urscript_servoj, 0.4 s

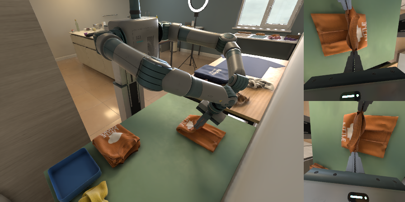R joints 88 14 -115 75 114 -76 -37, 579 -56 125, -37 0 -93, 93 4 -37, 2. L joints 83 22 -106 80 105 -82 -32, 574 108 126, -37 -1 -93, -93 -4 37, 3. Torso joints 783. Base. Camera 806 -623 699, -59 57 -57, 71 70 -4
servoj([1.5310, 0.2358, -1.9993, 1.3146, 1.9840, -1.3338, -0.6481]) # right
rq_move(251) # right
servoj([1.4506, 0.3755, -1.8442, 1.3948, 1.8407, -1.4370, -0.5607]) # left
rq_move(248) # left
set_torso([0.783])
set_base([0.000, 0.000, 0.0000])

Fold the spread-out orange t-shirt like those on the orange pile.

servoj([1.4647, 0.1656, -1.9945, 1.0960, 1.9627, -1.3491, -0.7700]) # right
rq_move(255) # right
servoj([1.4005, 0.3067, -1.8432, 1.1932, 1.8084, -1.4323, -0.6818]) # left
rq_move(255) # left
set_torso([0.786])
